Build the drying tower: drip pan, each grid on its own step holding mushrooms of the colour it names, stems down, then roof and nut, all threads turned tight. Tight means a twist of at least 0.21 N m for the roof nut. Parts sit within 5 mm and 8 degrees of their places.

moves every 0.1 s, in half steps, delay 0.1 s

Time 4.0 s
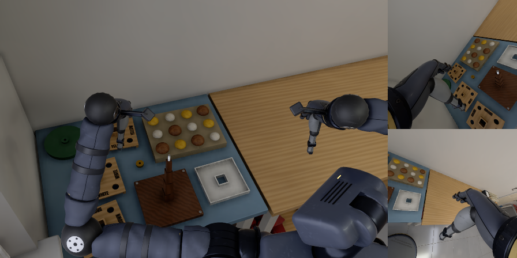C550 R589685408500600500506500600096t515488623i521606624m504606625r487607622l472604602e668650378 L465703417500600500494500400096t515512623i521394624m504394625r487393622l472396602e449714343

hold
L502500504501500498500
L506502509504502498500
L513504517510504495500
L520504529515506491500
L524506536520508487500
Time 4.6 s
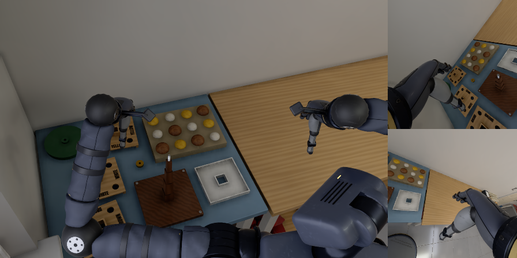C550 R589685408500600500506500600096t515488623i521606624m504606625r487607622l472604602e668650378 L468704422504600507491507401096t515512623i521394624m504394625r487393622l472396602e449716343

L529510544524510484500
L531510548525510483500
L533512549525510483500
L531512548527512484500
L531510548528512482500
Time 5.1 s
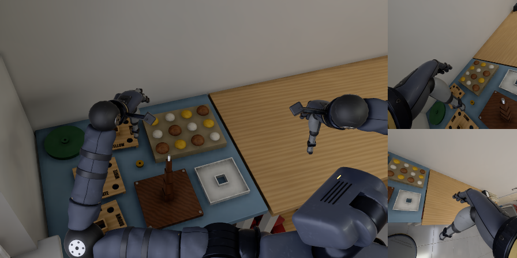C550 R589685408500600500506500600096t515488623i521606624m504606625r487607622l472604602e668650378 L477707435521594528484531406096t515512623i521394624m504394625r487393622l472396602e450723342

L531510545525510483500
L527510540521508485500
L520506532516506489500
L513504520511504493500
L506502509508502495500
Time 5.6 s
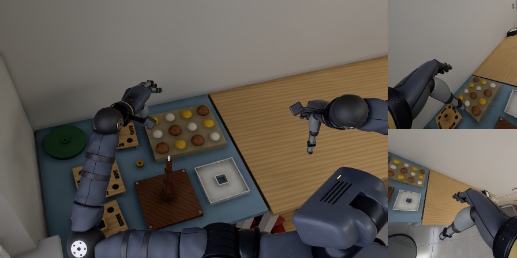C550 R589685408500600500506500600096t515488623i521606624m504606625r487607622l472604602e668650378 L484708446534584541482549415096t515512623i521394624m504394625r487393622l472396602e451727342

hold
hold
hold
Le501504506
Le505516515
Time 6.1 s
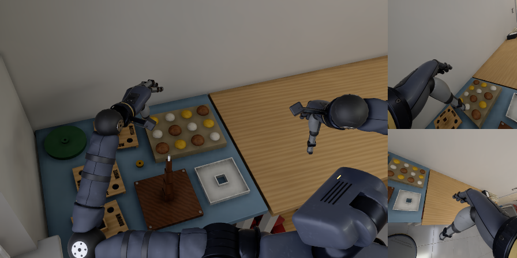C550 R589685408500600500506500600096t515488623i521606624m504606625r487607622l472604602e668650378 L485708446535583542482550415096t515512623i521394624m504394625r487393622l472396602e451728343

Le508524521
Le512532526
Le514534530
Le517536534
Le519538538
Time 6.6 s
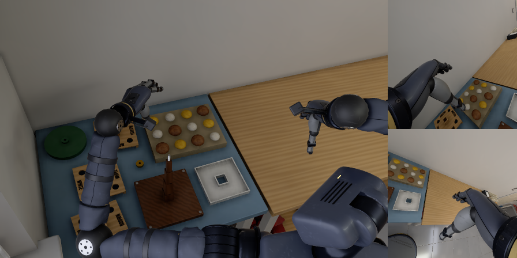C550 R589685408500600500506500600096t515488623i521606624m504606625r487607622l472604602e668650378 L484708446535583542483550415096t515512623i521394624m504394625r487393622l472396602e454737350

L502500501e521536542
Le525534544
Le519522530
hold
R501500498
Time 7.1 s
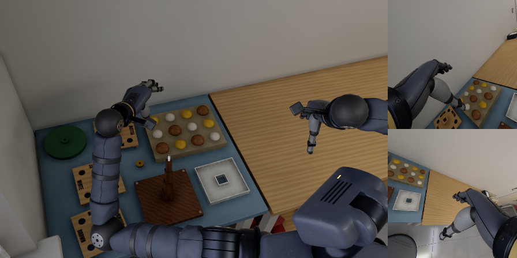C550 R589685408500600500506500600096t515488623i521606624m504606625r487607622l472604602e668650378 L485708446535583542483550415096t515512623i521394624m504394625r487393622l472396602e459744358

hold
hold
L511492502499502502500
L522484502499504502500
L540468504500508504500
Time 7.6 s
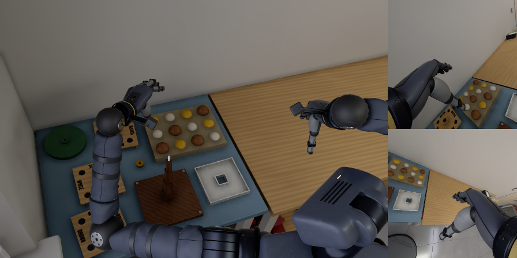C550 R589685408500600500506500600096t515488623i521606624m504606625r487607622l472604602e668650378 L487707446535584541481550415096t515512623i521394624m504394625r487393622l472396602e458742359

L559456508500512507500
L568448507500514507500
L571444507500514507500e500444542
L573442508500514507500e515452566
L578440511500516507500e532460586
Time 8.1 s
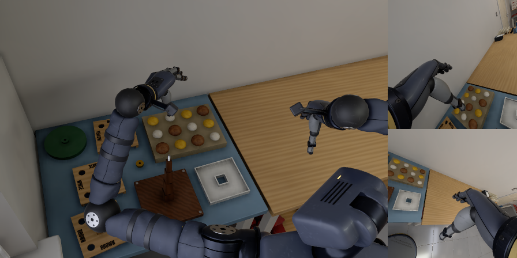C550 R589685408500600500506500600096t515488623i521606624m504606625r487607622l472604602e668650378 L505693448534587536467547418096t515512623i521394624m504394625r487393622l472396602e457726369

L582436511499516509500
L587434512499516509500
L588432510501518510500
L589432508501518510500
L586432509499516509500
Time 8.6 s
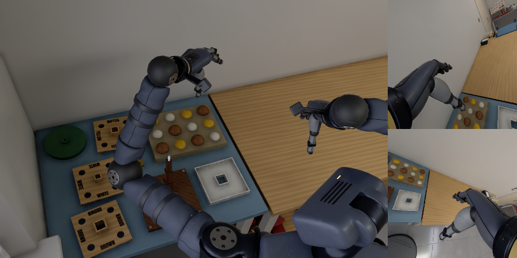C550 R589685408500600500506500600096t515488623i521606624m504606625r487607622l472604602e668650378 L528676451531590530450542425096t515512623i521394624m504394625r487393622l472396602e473712394

L586434509499516509500
L586434509499518509500
L586434509499518509500
L582438509502516508500
L573446508502514508500
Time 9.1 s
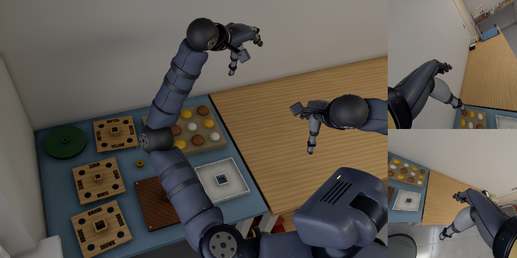C550 R589685408500600500506500600096t515488623i521606624m504606625r487607622l472604602e668650378 L551658453527593524434536434096t515512623i521394624m504394625r487393622l472396602e493693406

L555458506501510506500
L536472503501506503500
L518486502500504500500
L506494501500502500500
hold
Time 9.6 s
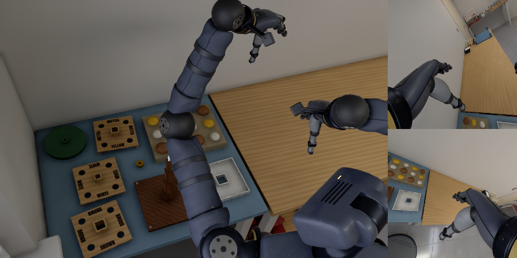C550 R589685408500600500506500600096t515488623i521606624m504606625r487607622l472604602e668650378 L560651454525594522429534438096t515512623i521394624m504394625r487393622l472396602e503684408

hold
hold
B498500504
B492500516
B484500532
L492498490 B477499548
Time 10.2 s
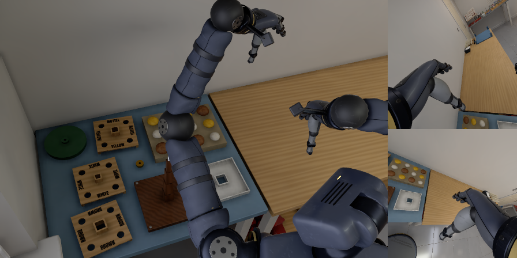C550 R587685407500600499503501600096t515488623i521606624m504606625r487607622l472604602e665650378 L557651452524594523431533436096t515512623i521394624m504394625r487393622l472396602e498684400

R493496489 B471498560
L492496490 B467498566
R498498496 B466498566
B468498564
B472498556
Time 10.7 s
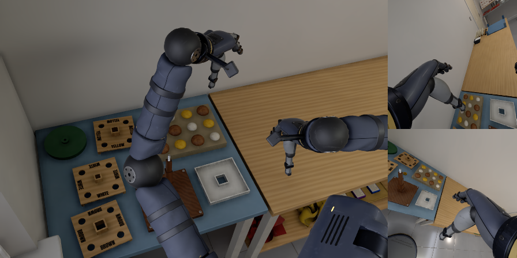C550 R565685386500600500480500598096t515488623i521606624m504606625r487607622l472604602e647650378 L525651422519594528448534421096t515512623i521394624m504394625r487393622l472396602e480685359

B478499543
B485499528
R503502507 L504502509 B494500513
L505502510 B503500509
R504502509 B511500517
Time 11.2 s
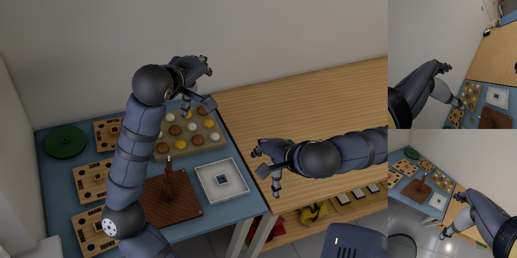C550 R557685374500600500468500595096t515488623i521606624m504606625r487607622l472604602e640650378 L513651405515594531458534416096t515512623i521394624m504394625r487393622l472396602e476685342

B519500532
B526501546
R489502498 L489502498 B533502558
L489502498 B538502565
B541502569
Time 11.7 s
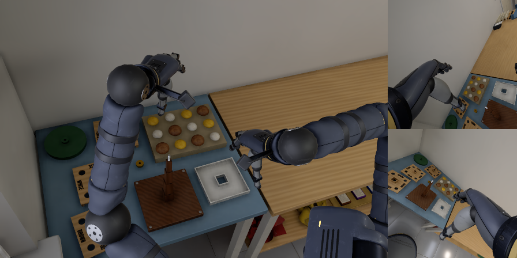C550 R539685381500600500454500589096t515488623i521606624m504606625r487607622l472604602e617650399 L490651405510594532472534410096t515512623i521394624m504394625r487393622l472396602e462684335

B543503573
B543503574
B541503571
B539502565
B535502557
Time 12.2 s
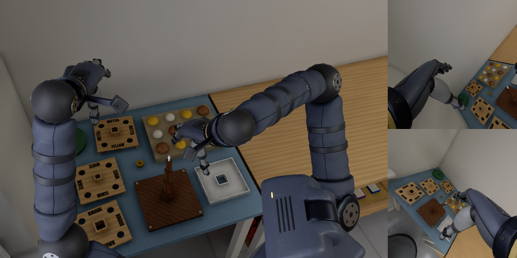C550 R505685384500600500431500573096t515488623i521606624m504606625r487607622l472604602e577650423 L451651394501594534497534406096t515512623i521394624m504394625r487393622l472396602e444685319

B528502548
B521501537
L508496498 B513501521
B506501509
R509498501 L509498501
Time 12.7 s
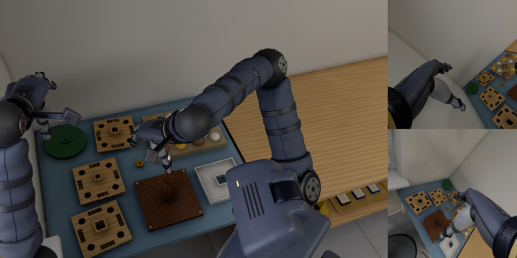C550 R487685382500600500422500562096t515488623i521606624m504606625r487607622l472604602e557650430 L432651385496594534511534406096t515512623i521394624m504394625r487393622l472396602e438684311

hold
hold
R497500501
hold
hold
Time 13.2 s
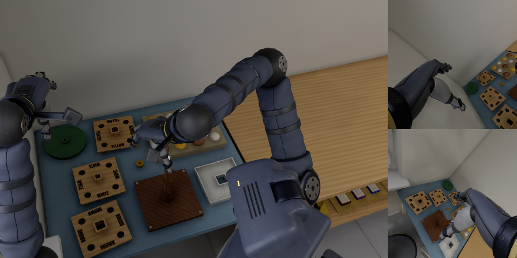C550 R488685383500600500422500562096t515488623i521606624m504606625r487607622l472604602e557650430 L433651385496594534511534406096t515512623i521394624m504394625r487393622l472396602e438685311

hold
hold
Rm500499500 B500500500
Ri498500500m500485500r500492501l500499501
Ri496500500m500453485r500462496l502480507
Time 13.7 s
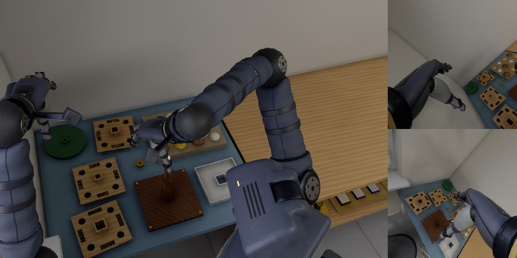C550 R488685383500600500422500562096t515488623i521606624m504605625r487606622l472604602e557650430 L433651385496594534511534406096t515512623i521394624m504394625r487393622l472396602e438685311

Ri495500500m501446465r502438471l505448498
Rm502460454r502448450l507439471
Ri498500500m502484466r503476452l505461452
Rl502488465
Rl500501484
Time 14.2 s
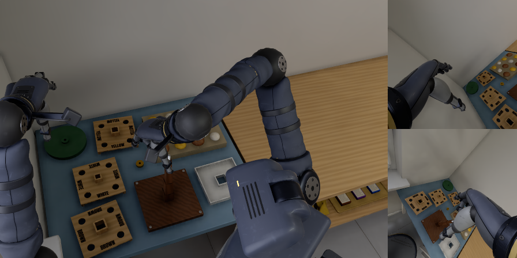C550 R488685383500600500422500562072t515488623i516605624m506544577r490540570l479538569e557650430 L433651385496594534511534406096t515512623i521394624m504394625r487393622l472396602e438685311

hold
Rm500500499l500501497
R500502496496500500500
R500508488491498499500
R499512483484498499500
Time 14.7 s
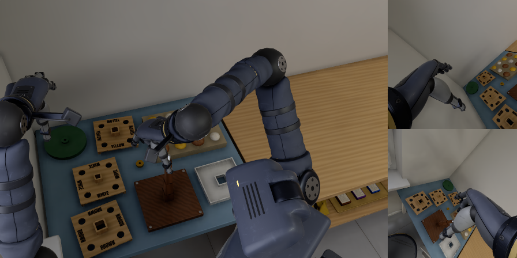C550 R488686382500600498422502562072t515488623i515606624m506544574r490540566l478539560e556651430 L433651385496594534511534406096t515512623i521394624m504394625r487393622l472396602e438685311

R499516476478498498500
R501518465472498496500e493516515
R501518456464498497500e492518516
R504518448457498494500e491526522
R507514443449500492500e488532528
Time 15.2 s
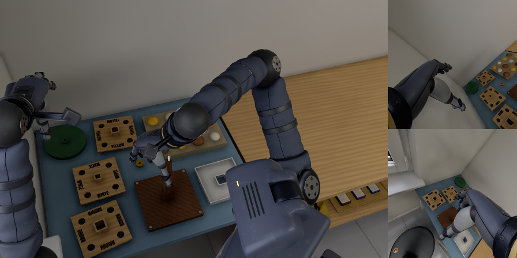C550 R488690371503596472421519558072t515488623i515606624m506544574r490540566l478539560e554656435 L433651385496594534511534406096t515512623i521394624m504394625r487393622l472396602e438685311

R509508437443502490500e486538529
R513498433436504486500e485542531
R516488432429506482500e486548534
R518472433425508477500e486554534
R519458439419510471500e486560534
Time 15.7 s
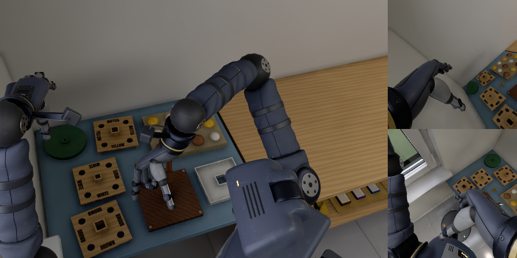C550 R491688351511562423428559537072t515488623i515606624m506544574r490540566l478539560e550668443 L433651385496594534511534406096t515512623i521394624m504394625r487393622l472396602e438685311

R518444448414514463500e489564536
R515428465410518456500e492568535
R508416484407518449500e493576534
R496408507404518443500e497580531
R484406533402518434500
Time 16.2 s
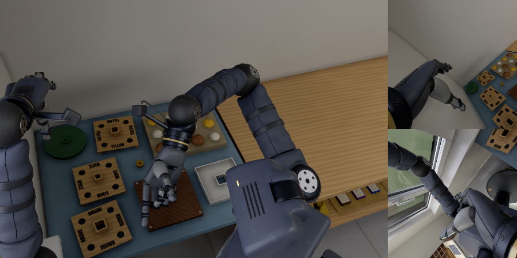C550 R494666340505480402461590480072t515488623i515606624m506544574r490540566l478539560e548686452 L433651385496594534511534406096t515512623i521394624m504394625r487393622l472396602e438685311

R471410558400516426500
R457424584399514421500
R444446609397512415500
R432472628395508411500
R427504641394506408500
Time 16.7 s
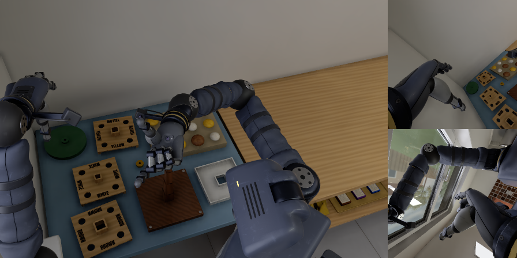C550 R481644364451424457509544411072t515488623i515606624m506544574r490540566l478539560e552709458 L433651385496594534511534406096t515512623i521394624m504394625r487393622l472396602e438685311

R424542646393504407500
R429580644391504406500
R439616636392504405500
R454646622399506409500e546590494
R473666604418512420500e546590486
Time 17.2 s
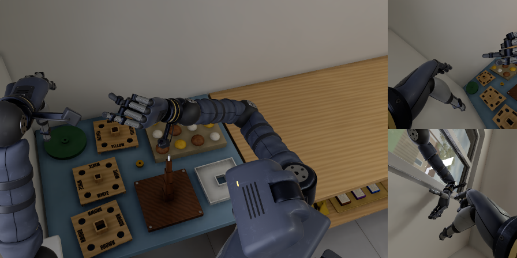C550 R461666404402484515497441420072t515488623i515606624m506544574r490540566l478539560e562733459 L433651385496594534511534406096t515512623i521394624m504394625r487393622l472396602e438685311

R493666583453520435500e546590479
R509650562495524452500e540586473
R518626547523520467500e538576469
R523610538536516473500e536568468
R529604532540510473500e537560467
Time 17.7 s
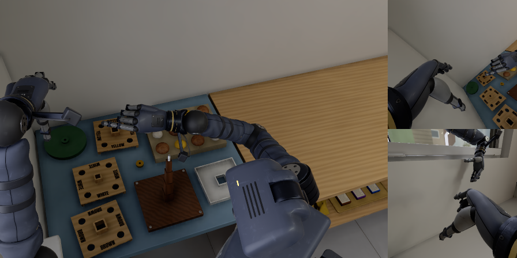C550 R462708424412533533453438437072t515488623i515606624m506544574r490540566l478539560e574755451 L433651385496594534511534406096t515512623i521394624m504394625r487393622l472396602e438685311

R537606532539506472500e543558465
R548610537534504467500e551554463
R565620547526506458500e561546463
R584638557506506445500e572532467
R603654557476508433500e582514478
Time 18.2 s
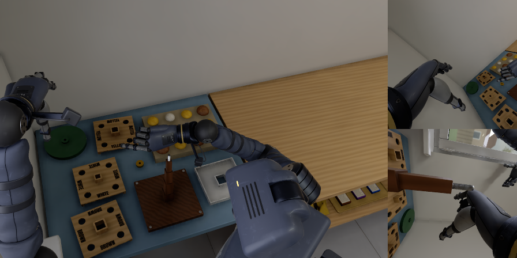C550 R476741436427548549436478427072t515488623i515606624m506544574r490540566l478539560e590769441 L433651385496594534511534406096t515512623i521394624m504394625r487393622l472396602e438685311

R611648545453510431500e582496490
R609624530443510436500e574482499
R604598515441512444500e563474504
R597574506444514451500e558470505
R591552502446514455500e550466507
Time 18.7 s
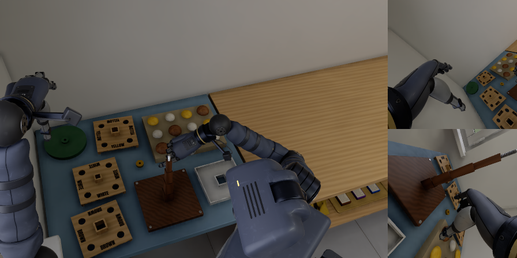C550 R507777443472594518421488439072t515488623i515606624m506544574r490540566l478539560e610765440 L433651385496594534511534406096t515512623i521394624m504394625r487393622l472396602e438685311

R586534502450514459500e545466507
R580522500454514464500e539468505
R571510499457512466500e536468506
R564502500462512470500e529468506
R557496500466510474500e526472504
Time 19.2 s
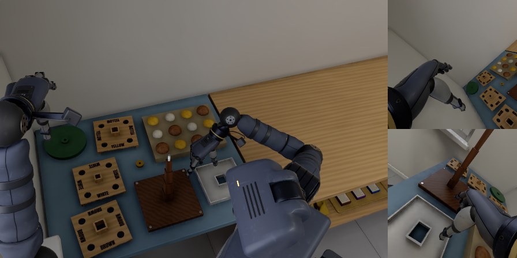C550 R531784441505597476412493454072t515488623i515606624m506544574r490540566l478539560e621756441 L433651385496594534511534406096t515512623i521394624m504394625r487393622l472396602e438685311

R549492500470508479500e523474505
R542488500474508481500e518476504
R535486501477506484500e514480504
R527488502482506487500e512482503
R521490501486504492500e511486502
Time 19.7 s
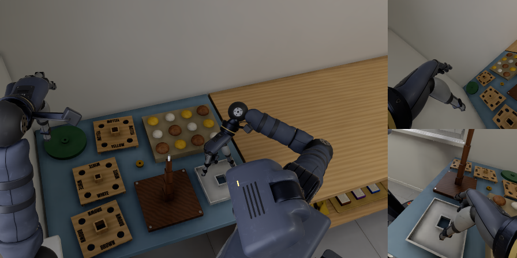C550 R543781440518586452408498462072t515488623i515606624m506544574r490540566l478539560e626750442 L433651385496594534511534406096t515512623i521394624m504394625r487393622l472396602e438685311

R516492501490502494500
R510494499493502496500
R504496500
R502498501498500499500
R500500500
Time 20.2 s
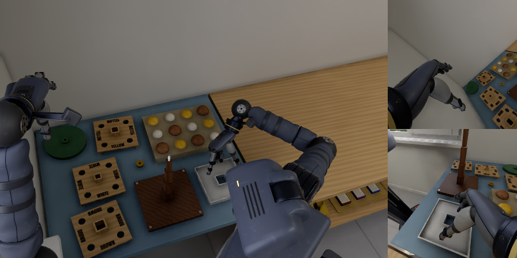C550 R547779440521581445407499464072t515488623i515606624m506544574r490540566l478539560e628748442 L433651385496594534511534406096t515512623i521394624m504394625r487393622l472396602e438685311

hold
hold
R500504500t500506502i500494502
R500510500t500512502i500489502
R500522500501500498500t500511501i500488501
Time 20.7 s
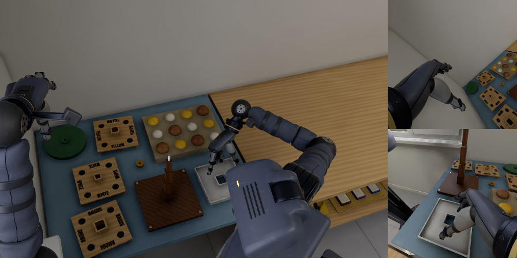C550 R547780440521581445407500464063t515494625i515599626m506544574r490540566l478539560e627749442 L433651385496594534511534406096t515512623i521394624m504394625r487393622l472396602e438685311

R500530500t500511500i500489500
R498528499t500509499i500491499
R501522498t500503500i500496500
R501512498t500504500i500497500
Rt500505500i500495500r500501499
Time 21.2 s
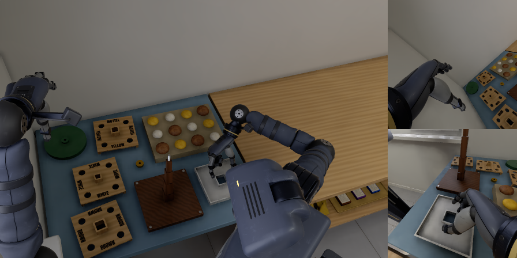C550 R547786440522581445407500464045t515506625i515587625m506544574r490540566l478539560e627751440 L433651385496594534511534406096t515512623i521394624m504394625r487393622l472396602e438685311

Rt500502500i500499500
Rt500505500i500494500l501500499
Rt500499500i500502500l501500500
R500500500r500500501
hold
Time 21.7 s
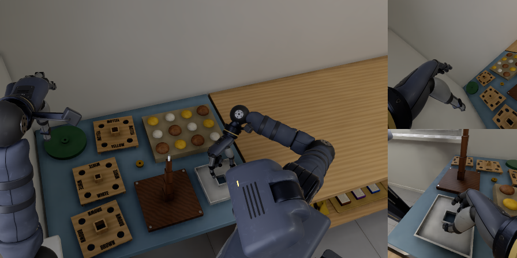C550 R547786440522581445407500464040t515509625i515584625m506544574r490541566l479539560e627751440 L433651385496594534511534406096t515512623i521394624m504394625r487393622l472396602e438685311

hold
R500510500
R500520500
R500530500
R498534499
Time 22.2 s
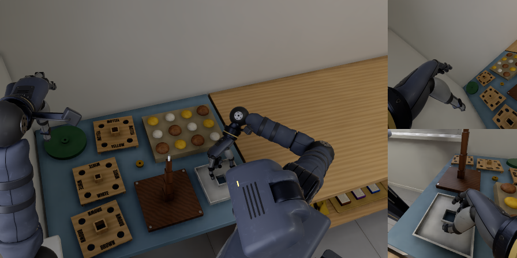C550 R547790440522581445407501464041t515508625i515585625m506544574r490541566l479539560e626753440 L433651385496594534511534406096t515512623i521394624m504394625r487393622l472396602e438685311

R498530499
R500524500
R500516500
R500508500
R501506498i499500500
